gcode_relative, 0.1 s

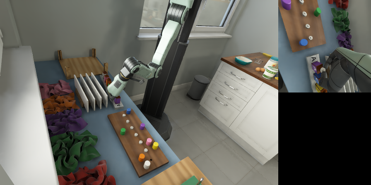R 524 -182 85, -54 -29 -79, 84 -28 -47, 3, tips 23 39 129, 25 68 131, 8 54 76, -14 52 68. Base. Camera 1262 152 709, -79 -20 -58, -36 92 17

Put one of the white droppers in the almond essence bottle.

G91 G1 X0.0 Y0.0 Z0.0 A0.0 B0.0 C0.0 S0.0
M100 (thumb) -0.7 -2.7 1.1
M100 (index) -0.5 1.6 1.0
